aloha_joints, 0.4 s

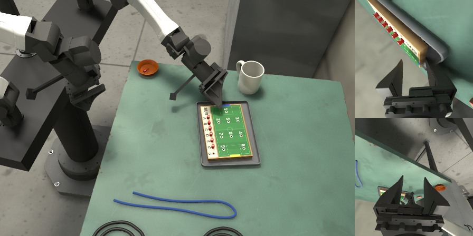R joints 13 -13 123 52 84 -18, 299 -239 945, 28 18 -94, -52 85 0, 52. L joints 29 73 46 -2 94 64, 684 -75 840, 81 -37 -45, -16 60 -79, 58. Camera 704 -764 1714, -13 57 -81, 97 23 1
[0.502, 1.283, 0.796, -0.039, 1.636, 1.109, 0.78, 0.227, -0.233, 2.149, 0.906, 1.461, -0.306, 0.70]

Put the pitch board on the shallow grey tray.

[0.489, 1.153, 0.934, -0.049, 1.627, 1.101, 0.78, 0.220, -0.235, 2.149, 0.907, 1.461, -0.311, 0.70]
